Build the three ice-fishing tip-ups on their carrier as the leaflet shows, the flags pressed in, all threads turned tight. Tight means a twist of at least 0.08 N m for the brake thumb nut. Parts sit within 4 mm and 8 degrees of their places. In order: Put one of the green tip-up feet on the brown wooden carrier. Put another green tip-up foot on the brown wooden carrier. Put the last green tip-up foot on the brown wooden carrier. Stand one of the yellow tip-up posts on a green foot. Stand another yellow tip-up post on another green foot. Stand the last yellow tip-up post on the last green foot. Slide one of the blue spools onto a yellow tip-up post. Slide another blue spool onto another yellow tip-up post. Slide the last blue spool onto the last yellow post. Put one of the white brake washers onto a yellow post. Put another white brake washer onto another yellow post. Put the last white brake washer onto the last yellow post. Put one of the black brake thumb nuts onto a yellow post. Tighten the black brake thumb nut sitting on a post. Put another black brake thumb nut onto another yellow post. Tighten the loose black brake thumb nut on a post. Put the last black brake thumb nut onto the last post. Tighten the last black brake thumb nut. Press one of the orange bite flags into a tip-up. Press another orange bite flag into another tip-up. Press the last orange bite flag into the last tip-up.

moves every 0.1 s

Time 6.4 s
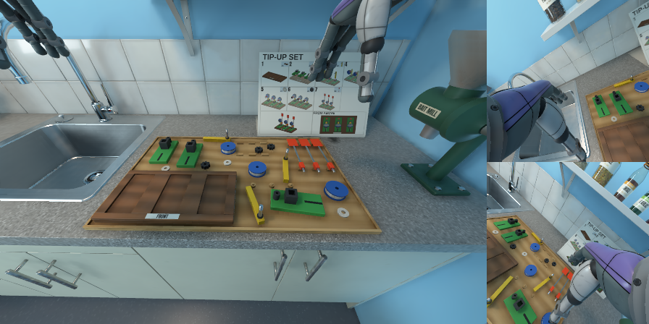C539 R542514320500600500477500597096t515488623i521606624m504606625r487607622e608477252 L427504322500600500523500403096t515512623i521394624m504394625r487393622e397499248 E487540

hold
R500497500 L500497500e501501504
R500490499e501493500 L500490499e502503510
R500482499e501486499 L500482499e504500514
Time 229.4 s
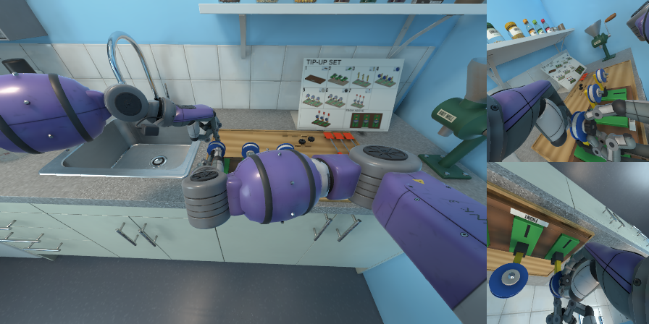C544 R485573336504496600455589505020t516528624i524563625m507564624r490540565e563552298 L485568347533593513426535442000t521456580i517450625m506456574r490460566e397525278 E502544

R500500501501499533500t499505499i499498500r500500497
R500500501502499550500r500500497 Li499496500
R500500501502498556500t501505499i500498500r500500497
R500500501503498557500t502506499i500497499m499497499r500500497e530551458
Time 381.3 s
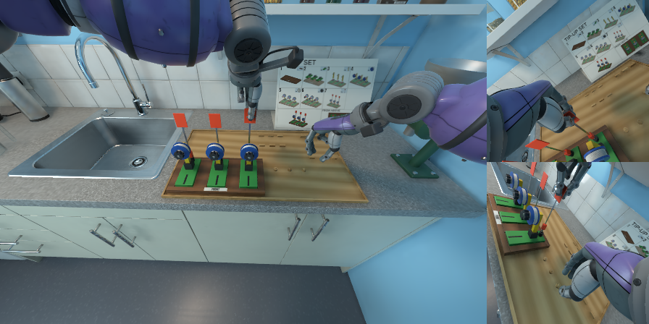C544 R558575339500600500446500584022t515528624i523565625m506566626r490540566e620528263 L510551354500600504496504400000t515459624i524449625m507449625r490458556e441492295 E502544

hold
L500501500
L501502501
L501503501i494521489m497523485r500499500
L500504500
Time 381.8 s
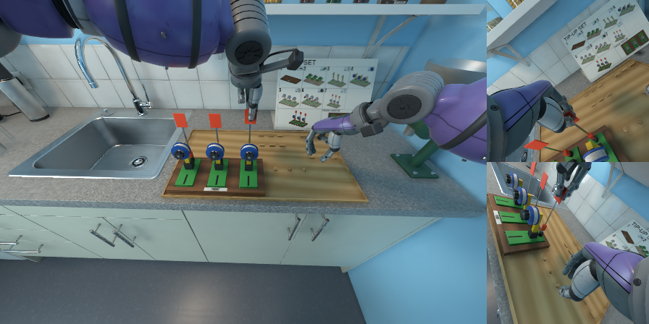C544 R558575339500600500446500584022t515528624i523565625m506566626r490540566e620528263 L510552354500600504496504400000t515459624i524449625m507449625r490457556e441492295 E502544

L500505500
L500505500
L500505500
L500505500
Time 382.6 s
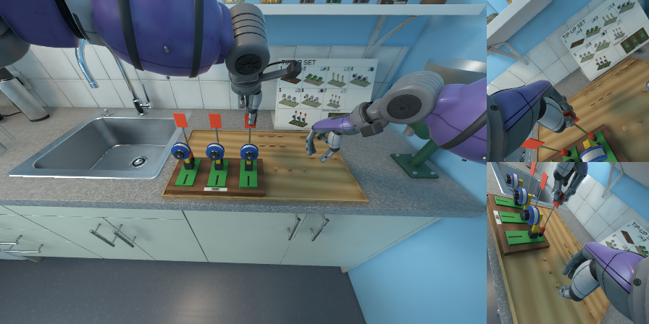C544 R558575339500600500446500584022t515528624i523565625m506566626r490540566e620528263 L510556354500600504496504400000t515459624i524449625m506449625r490457556e441494296 E502544

L500500500
hold
hold
hold
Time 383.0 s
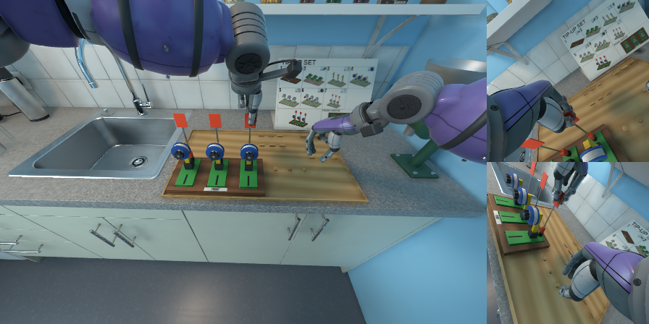C544 R558575339500600500446500584022t515528624i523565625m506566626r490540566e620528263 L510555354500600504496504400000t515459624i524449625m506449625r490457556e441494296 E502544

hold
hold
hold
hold
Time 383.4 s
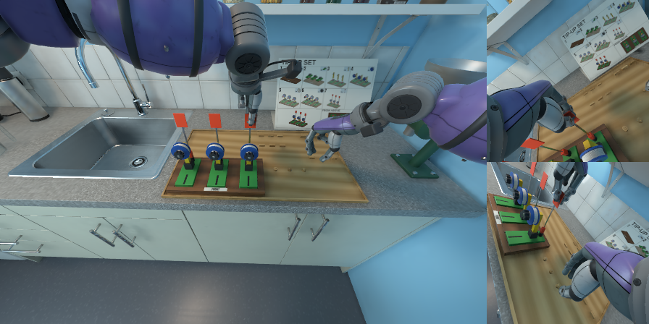C544 R558575339500600500446500584022t515528624i523565625m506566626r490540566e620528263 L510555354500600504496504400000t515459624i524449625m506449625r490457556e441494296 E502544

L500502500
L500504500
L500506500
L499508500
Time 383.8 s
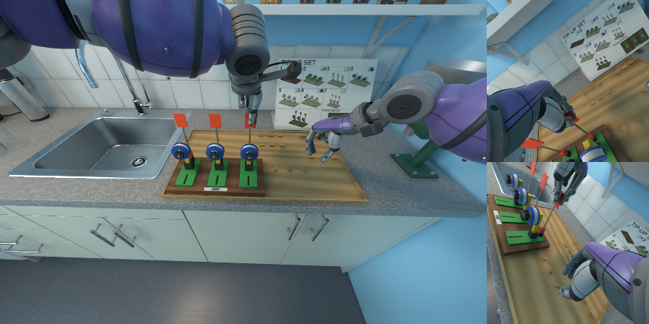C544 R558575339500600500446500584022t515528624i523565625m506566626r490540566e620528263 L510556354500600504496504400000t515459624i524449625m506449625r490457556e441494296 E502544

L499509500
L499511500
L500513500
L500515500
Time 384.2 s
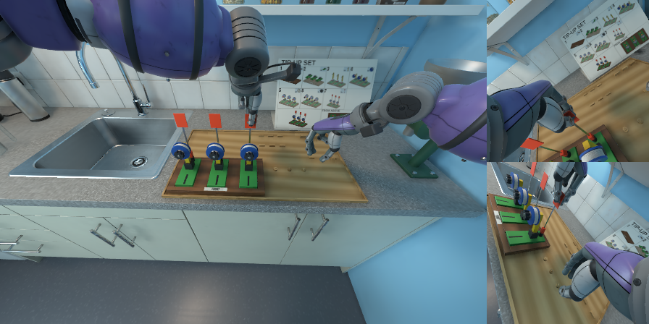C544 R558575339500600500446500584022t515528624i523565625m506566626r490540566e620528263 L511556354500600505496505400000t515459624i524449625m506449625r490457556e441495297 E502544

L499516500
L499517500m497522486
L499519500
R500501502 L500501501499500500500
hold
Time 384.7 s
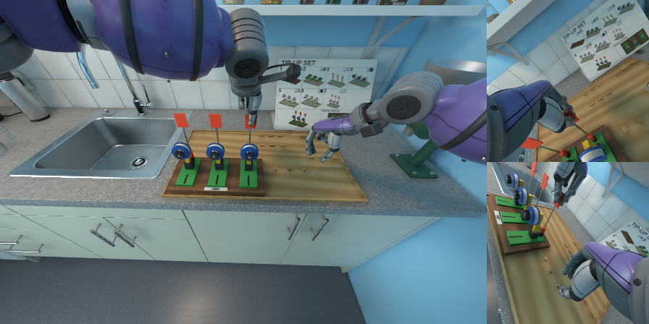C544 R558575339500600500446500584022t515528624i523565625m506566626r490540566e621528263 L510556354501600505496505400000t515459624i524449625m507449625r490457556e441495297 E502544

hold
hold
hold
hold
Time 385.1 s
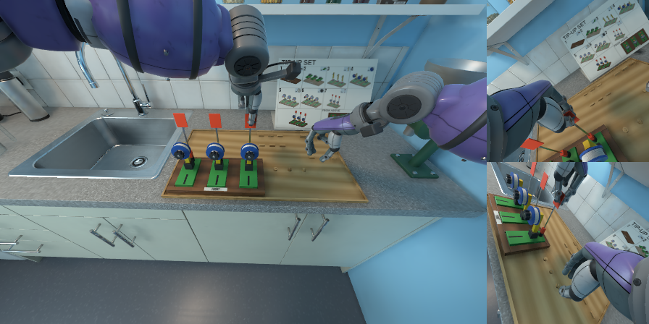C544 R558575339500600500446500584022t515528624i523565625m506566626r490540566e620528263 L510556354501600505496505400000t515459624i524449625m507449625r490457556e441495297 E502544

hold
L499500499499500501500
L499499499
L500498500
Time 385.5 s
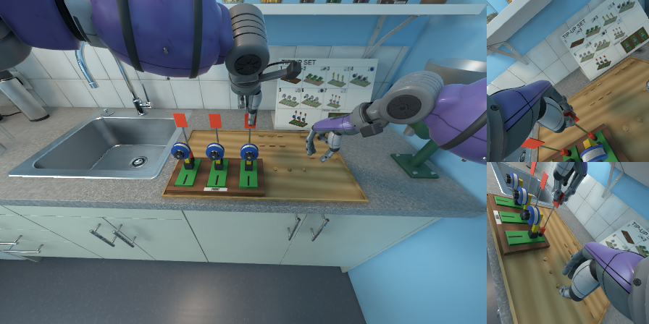C544 R558575339500600500446500584022t515528624i523565625m506566626r490540566e620528263 L510556354500600504496504400000t515459624i524449625m507449625r490457556e441495296 E502544

hold
hold
hold
L500501500
L500501500500500499500
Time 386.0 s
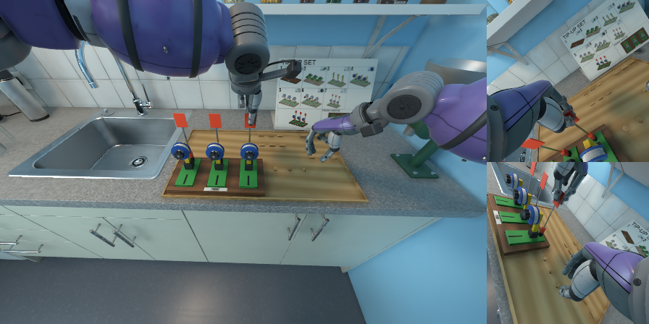C544 R558575339500600500446500584022t515528624i523565625m506566626r490540566e620528263 L510556354500600504496504400000t515459624i524449625m507449625r490457556e441495296 E502544

L500501500
hold
hold
Rt500499500i500501500m500501500 Lt505462478i494520490m497520487
Rt500493500i500506500m500506500 Lt502481492i497509496m499510495
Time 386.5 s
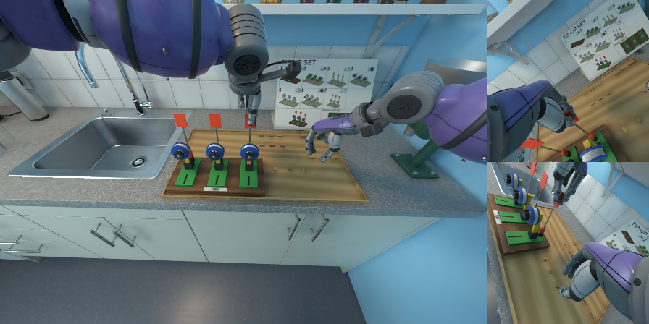C544 R558575339500600500446500584023t515528624i523566625m506566626r490540566e620528263 L510556354501600504496504400000t515459624i524449625m507449625r490457556e440495296 E502544

Rt500488500i500512500m500512500 Lt500501500i499500500m500500501
Rt500488500i500512500m500512500 Li500499500m500499500
Lt500501500i501498500m500498500
Lt500501499i500498499m500498499
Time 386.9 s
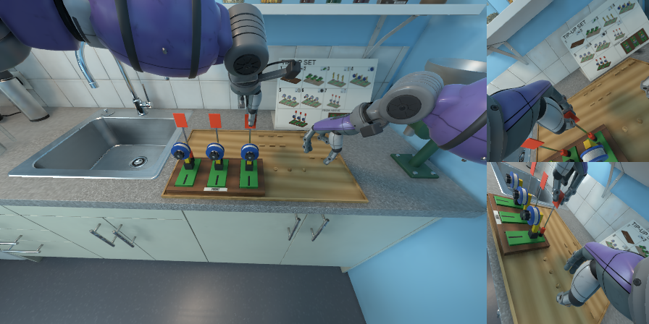C544 R558575339500600500446500584049t515515624i523579626m507579626r490540566e620528263 L510556354501600504496504400001t515462624i524446625m508447626r490457556e440495296 E502544

Lt500502499i500496499m500496499
R501499500 L500499500t500502500i500497500m499496500r500501502
R508494497 L500494500t500507501i500492501m499491500r500502505
R517487494 L500486500t500512501i500488501m499488500r500503507
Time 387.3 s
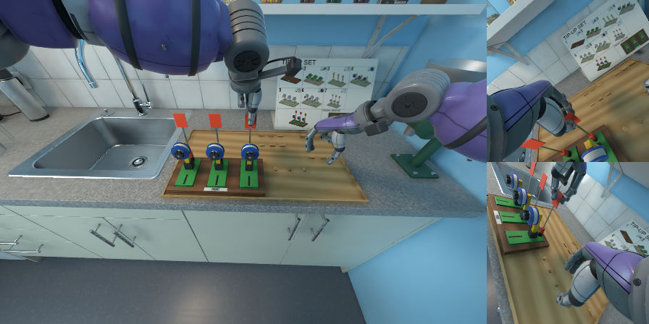C544 R560574339500600500446500584050t515515624i523579625m507579626r490540566e621528262 L510555354501600504496504400009t515465624i524442625m507441625r490458558e441495296 E502544

R527479490 L499478499t500516500i500484500m500485500r500502506
R534473487 L497473498t500518500i500483500m500484500r500501504e496487492
R536471486 L493475497t500511500r500500503
R534474487 L487480496
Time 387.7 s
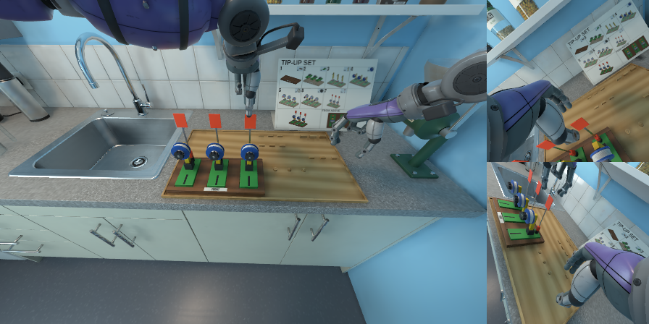C544 R575562333500600500446500584050t515515624i523579625m507579626r490540566e625526252 L508544353501600504496504400048t515485624i524422626m507422625r490460565e439490294 E502544

R526480491 L477486494
R515488495 L468490491
R506495497 L462493489e465498484
R502498499 L463494489e465499482
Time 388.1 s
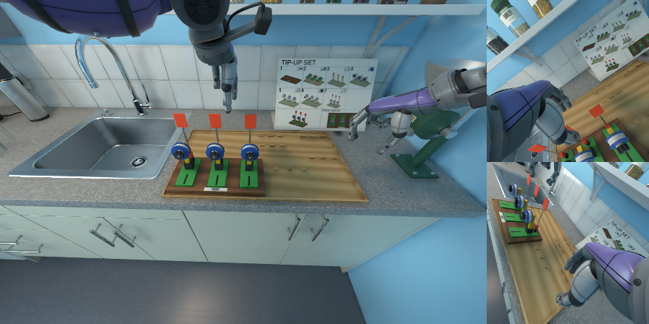C544 R581557331500600500446500584050t515515624i523579625m507579626r490540566e627525247 L494539349501600505496505400050t515486624i524421626m507421625r490460566e427489288 E502544

L472495492e474500486
L482497495500500500500
L492499498
hold
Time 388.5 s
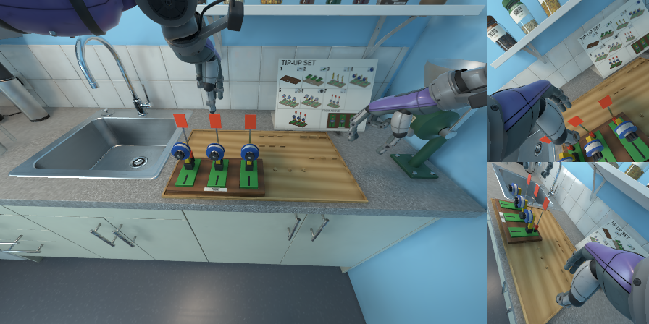C544 R581558331500600500446500584050t515515624i523579625m507579626r490540566e627525247 L488538347501600505496505400050t515486624i524421626m507421625r490460566e419490284 E502544

hold
hold
hold
hold
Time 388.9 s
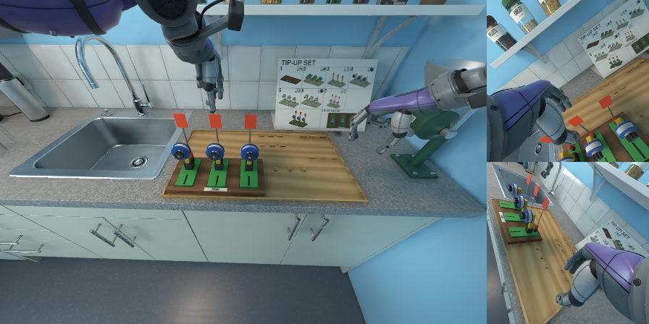C544 R581558331500600500446500584050t515515624i523579625m507579626r490540566e627525247 L487538347501600505496505400050t515486624i524421626m507421625r490460566e419490284 E502544

hold
hold
hold
hold
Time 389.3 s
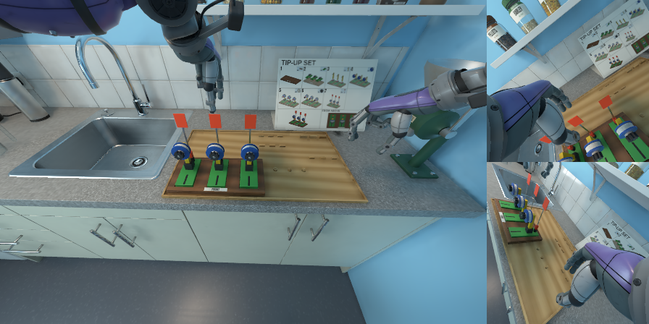C544 R581558331500600500446500584050t515515624i523579625m507579626r490540566e627525247 L487538347501600505496505400050t515486624i524421626m507421625r490460566e419490284 E502544

done
